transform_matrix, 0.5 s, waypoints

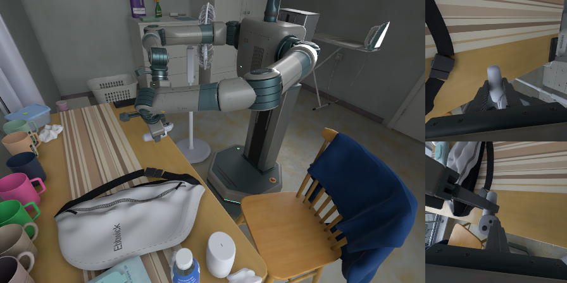R 634 38 136, 19 39 -90, 2 -92 -39, 0. L 680 79 103, -17 -49 -86, -1 -87 49, 37. Camera 885 787 633, -45 -64 -62, -84 54 6
right matrix: 0.981 0.020 0.193 0.634 -0.058 -0.919 0.390 0.038 0.185 -0.394 -0.900 0.136; gripper: 0.000
left matrix: 0.985 -0.006 -0.172 0.680 -0.090 -0.870 -0.485 0.079 -0.147 0.494 -0.857 0.103; gripper: 0.037

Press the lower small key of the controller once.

right matrix: 0.981 0.019 0.194 0.634 -0.059 -0.919 0.390 0.046 0.185 -0.394 -0.900 0.131
left matrix: 0.985 -0.005 -0.173 0.680 -0.090 -0.869 -0.486 0.079 -0.148 0.494 -0.857 0.103; gripper: 0.027
